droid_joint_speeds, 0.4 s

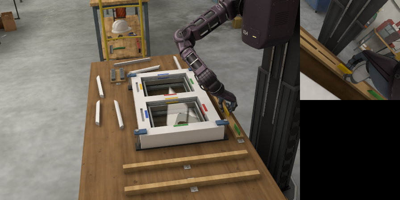R joints 64 9 -105 93 101 -68 -87, 268 77 876, 0 0 -100, -97 26 1, 19, tips 13 23 105, 20 55 105, 5 55 106, -8 34 56, -18 33 50. Torso joints 767. Base. Camera 993 1082 1675, -29 -80 -52, -93 37 -5

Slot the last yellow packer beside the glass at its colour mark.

[0.00, 0.00, 0.00, 0.00, 0.00, 0.00, 0.00, 0.91, 0.000, 0.015, -0.003, 0.000, -0.011, -0.002, 0.000, -0.015, -0.003, 0.000, 0.000, 0.000, 0.000, 0.000, 0.000, 0.000, 0.000, 0.000, 0.000]
